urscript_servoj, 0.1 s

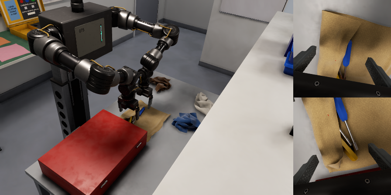R joints 85 6 -113 105 -62 -12 97, 418 -25 62, 1 11 -99, 100 -1 0, 110. L joints 85 18 -114 112 -61 -14 90, 417 102 61, 0 -11 -99, 100 -1 1, 109. Torso joints 796. Base. Camera 1002 -835 941, -40 69 -60, 83 55 7
servoj([1.4775, 0.1026, -1.9708, 1.8244, -1.0819, -0.2103, 1.6947]) # right
rq_move(0) # right
servoj([1.4849, 0.3099, -1.9979, 1.9598, -1.0578, -0.2513, 1.5769]) # left
rq_move(1) # left
set_torso([0.796])
set_base([0.000, 0.000, 0.0000])

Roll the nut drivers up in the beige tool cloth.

servoj([1.4654, 0.1162, -1.9674, 1.8532, -1.0694, -0.2369, 1.7018]) # right
servoj([1.4733, 0.3202, -1.9941, 1.9790, -1.0443, -0.2690, 1.5764]) # left
set_base([0.000, 0.000, -0.0005])
